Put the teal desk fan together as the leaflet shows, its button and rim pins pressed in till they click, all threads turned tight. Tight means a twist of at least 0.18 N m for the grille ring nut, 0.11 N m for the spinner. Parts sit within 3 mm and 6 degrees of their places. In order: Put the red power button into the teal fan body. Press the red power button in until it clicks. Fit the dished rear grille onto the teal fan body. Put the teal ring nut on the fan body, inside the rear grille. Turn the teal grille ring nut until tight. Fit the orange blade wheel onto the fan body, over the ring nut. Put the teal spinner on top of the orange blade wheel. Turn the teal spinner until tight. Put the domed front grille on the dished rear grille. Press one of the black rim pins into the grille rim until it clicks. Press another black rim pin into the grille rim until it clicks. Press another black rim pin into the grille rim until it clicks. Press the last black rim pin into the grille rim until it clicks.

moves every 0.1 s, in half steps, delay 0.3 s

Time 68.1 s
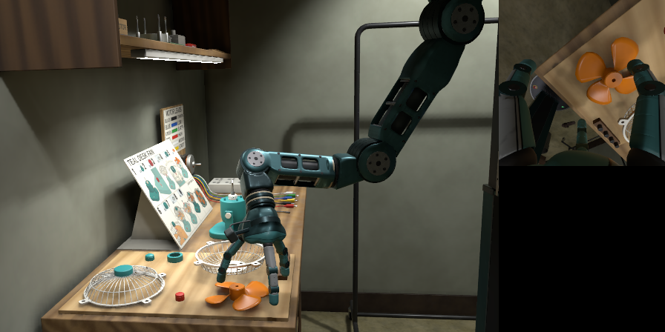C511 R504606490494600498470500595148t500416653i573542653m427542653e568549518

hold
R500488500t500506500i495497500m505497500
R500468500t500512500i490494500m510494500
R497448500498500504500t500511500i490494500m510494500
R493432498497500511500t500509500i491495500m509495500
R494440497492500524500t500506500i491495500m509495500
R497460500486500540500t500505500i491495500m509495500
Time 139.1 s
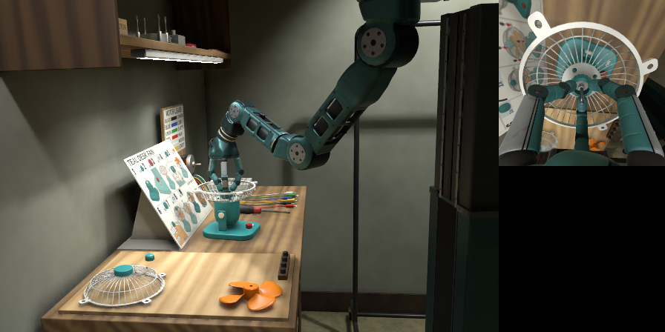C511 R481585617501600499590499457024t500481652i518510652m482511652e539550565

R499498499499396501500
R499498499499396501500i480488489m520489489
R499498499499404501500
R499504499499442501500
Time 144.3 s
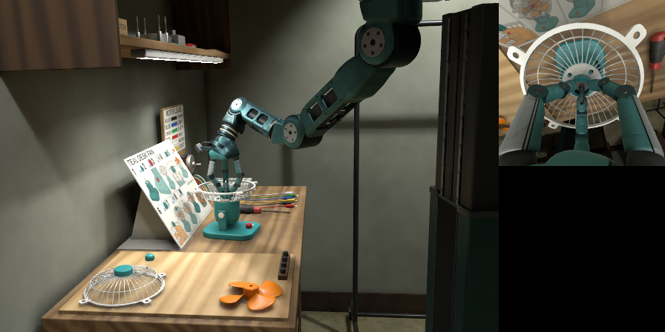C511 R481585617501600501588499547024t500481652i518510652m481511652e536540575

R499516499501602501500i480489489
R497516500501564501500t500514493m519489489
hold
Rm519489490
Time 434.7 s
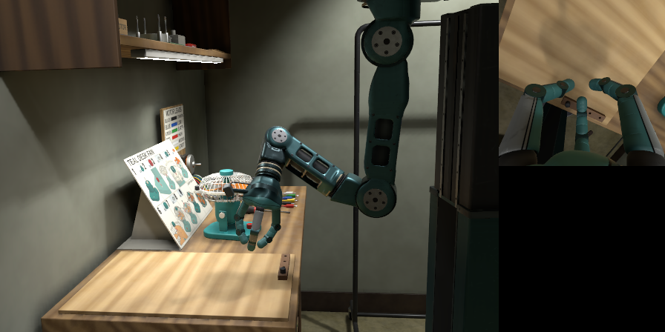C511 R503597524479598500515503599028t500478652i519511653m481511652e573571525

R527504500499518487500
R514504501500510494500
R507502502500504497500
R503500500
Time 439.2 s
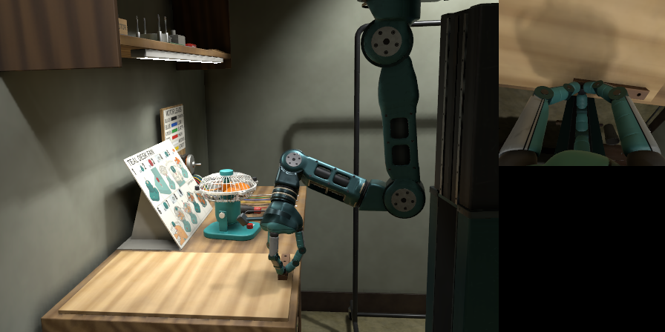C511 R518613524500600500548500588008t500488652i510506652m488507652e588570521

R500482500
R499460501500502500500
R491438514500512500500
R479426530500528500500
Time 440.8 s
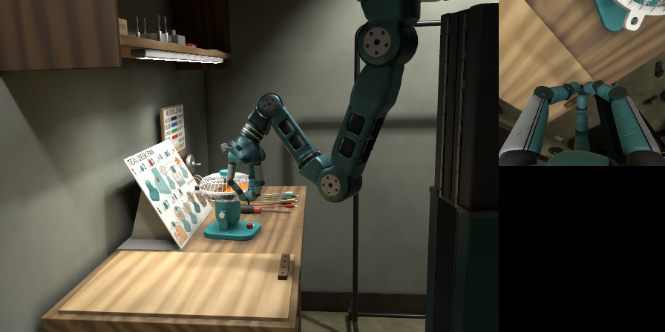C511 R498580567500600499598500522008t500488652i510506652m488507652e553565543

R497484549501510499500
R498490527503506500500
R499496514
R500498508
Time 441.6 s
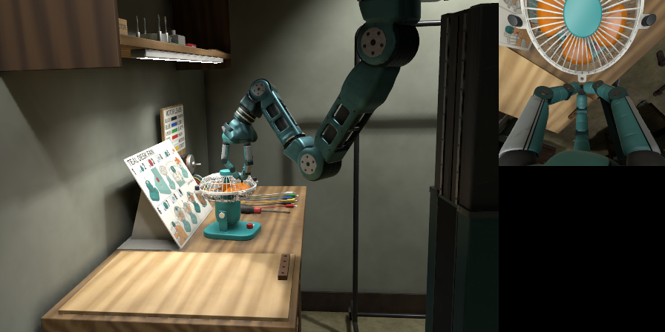C511 R494571596500600500600500500008t500488652i510506652m488507652e545556559

R500498500500502500500
hold
hold
hold
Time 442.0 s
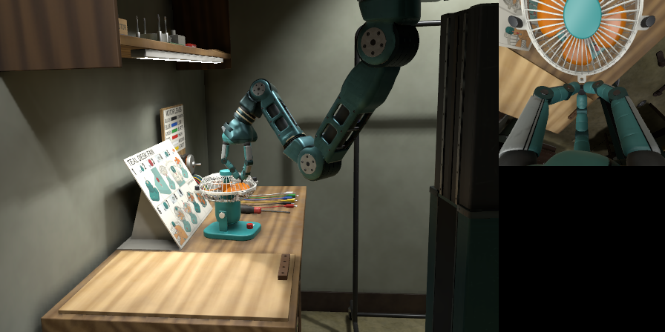C511 R494571596500600500600500499008t500488652i510506652m488507652e545556559

R501516499t500514492i482490488m518489488
R500532497t500522486i473484479m527484479
R500532497t500524485i470483476m530482476
R501526499t500524485
R501522499
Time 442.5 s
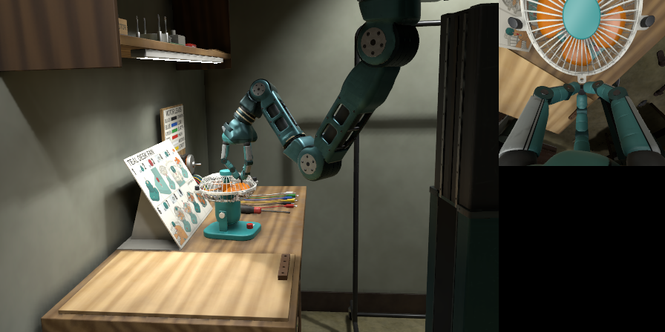C511 R494572596500600500600500499008t500488652i510506652m488507652e545557559

R500520500
R501520499t500523485m530482476
R501518499
R501516499
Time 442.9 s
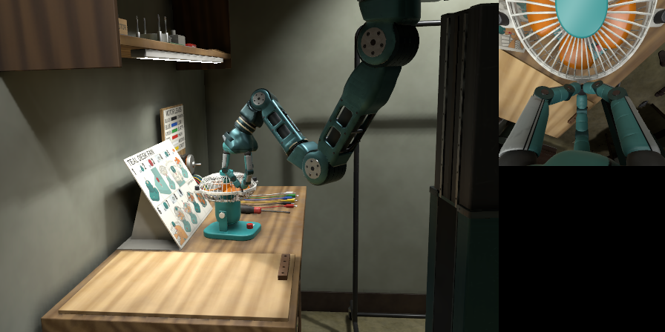C511 R494578596500600500600500499007t500489651i510506652m489507651e548559556

hold
hold
hold
R500504500
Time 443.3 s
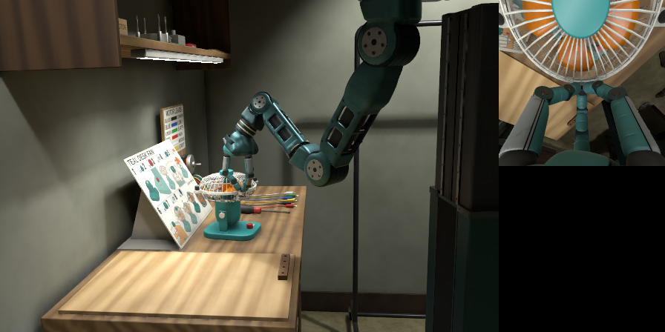C511 R494580596499600501600501499007t500489651i510506652m489506651e548560555

R500500500
R499498499
hold
hold
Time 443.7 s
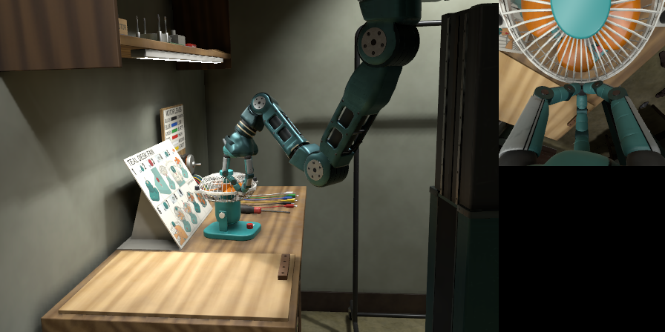C511 R494580596500600501600500499007t500489651i509505652m489507651e548560555

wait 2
Rt500512494i484491490m517490490
Rt500499500i499500500m501500500
Ri501500500m499500500
Rt500499500i501501500m499501500
Rt500499499i501501499m499501499
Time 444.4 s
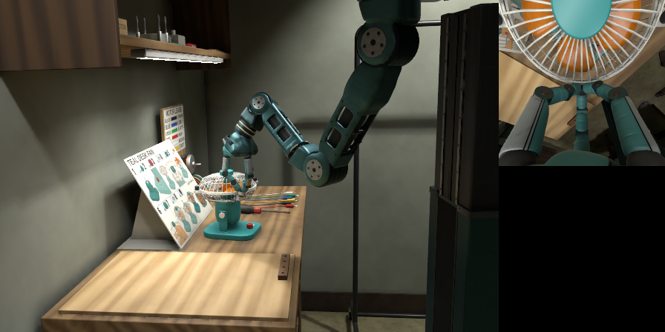C511 R494580596500600500600500499007t500489651i510506652m489507652e548560555

hold
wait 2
R500490500
R501476501m501500500
R500454497501498504500
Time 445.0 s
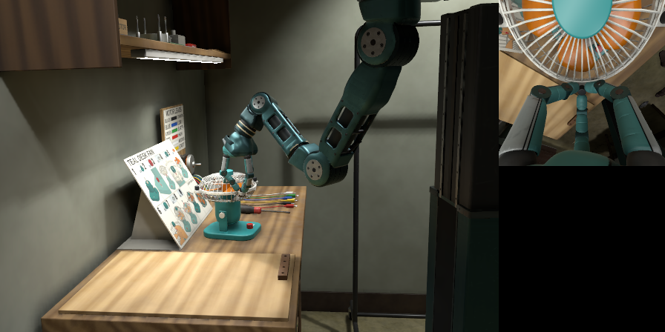C511 R494580596500600500600500499013t500486651i512507652m486508651e548560555

R496434490505496509500t500499501i502501501m500500501
R491438478513492518500t500498501
R483458464522488526500t500498501m499501500
R481476450527482535500t500498501m499500500
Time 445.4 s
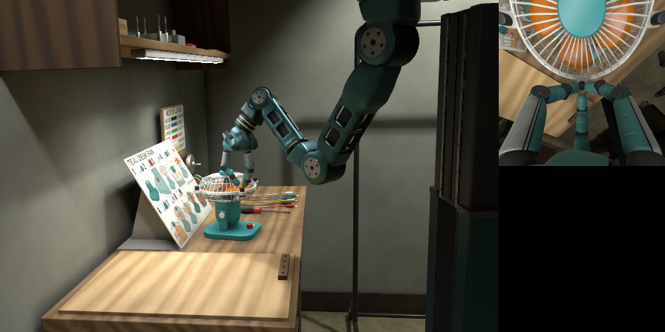C511 R494576596500600500600500499013t500486651i512507652m486508651e547558557

R478480441528480539500
R476476433527476538500
R472472422524472535500
R475472423517474528500
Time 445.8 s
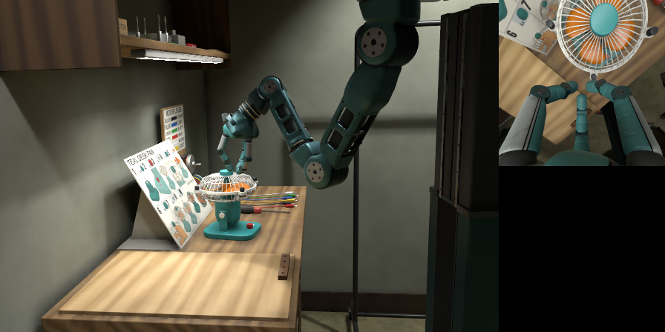C511 R490565590483598512598516507015t500484652i514508652m486508652e550562551

R479474430511476517500
R484480447507480507500
R490488463501486501500
R495494480500492500500
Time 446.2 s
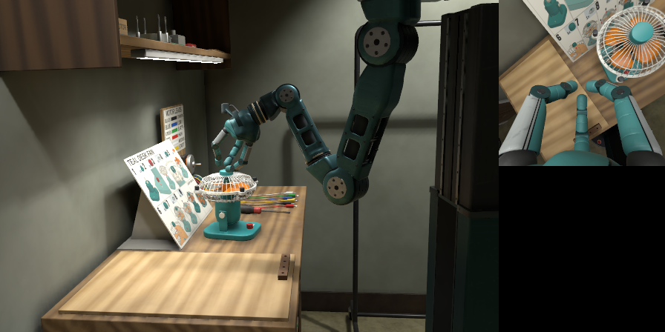C511 R483558573452584525586539533016t500483652i514508653m486508652e558568539

R498496491
hold
hold
hold
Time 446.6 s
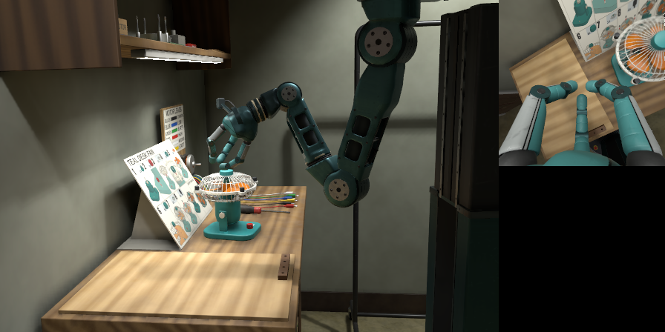C511 R480555564447582522580541543016t500483652i514508653m486508652e558568537

hold
hold
hold
hold
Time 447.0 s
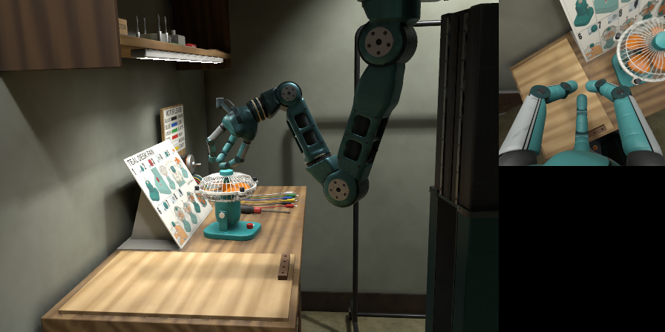C511 R480554564447582522580541544016t500483652i514508653m486508652e558568537

hold
hold
hold
hold
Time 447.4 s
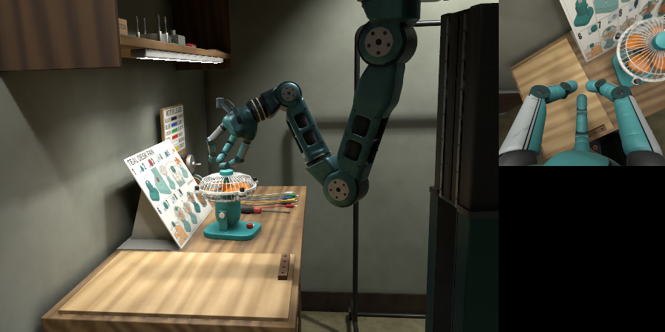C511 R480554564447582522580541544016t500483652i514508653m486508652e558568537

done
